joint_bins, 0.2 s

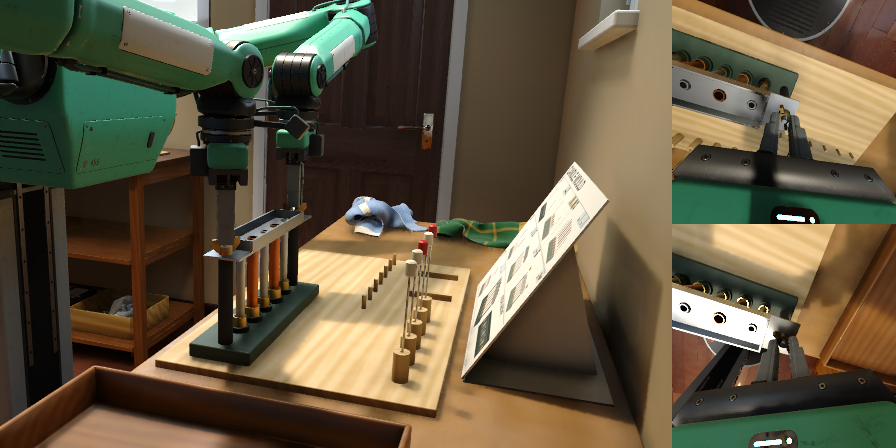R joints 104 53 -106 131 -87 80 -132, 429 -206 188, 0 0 -100, 49 -87 0, 14. L joints 108 28 -110 124 -83 72 101, 428 64 188, 0 0 -100, -15 99 0, 13. Torso joints 644. Base. Camera 778 -922 387, -26 94 -22, 96 28 4

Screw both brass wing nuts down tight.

128 128 128 128 128 128 129 26 128 128 128 128 128 128 128 30 128 128 128 128
